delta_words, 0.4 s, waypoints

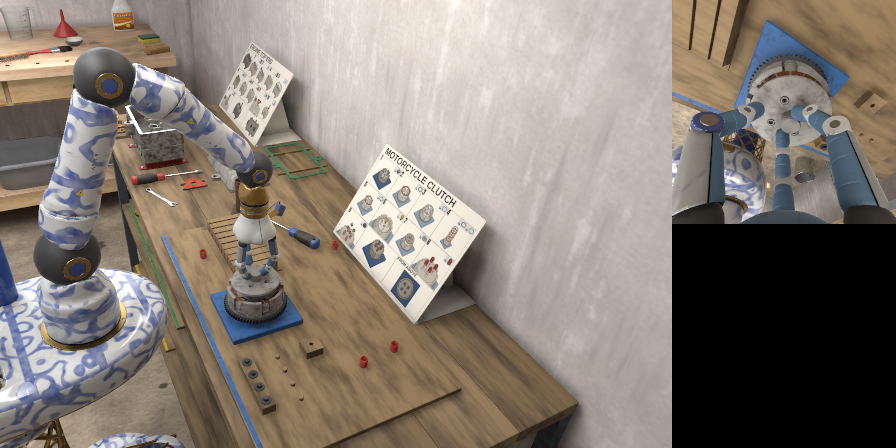R -130 786 975, -1 100 -3, 46 -2 -89, 33, tips 0 -34 147, 18 8 149, -19 9 150. Base. Camera 919, 4 56 83, 100 -7 0

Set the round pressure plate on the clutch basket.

R left 1 down 2 tipaway 0 close 15t500499500i492498498m508498497 B500500500
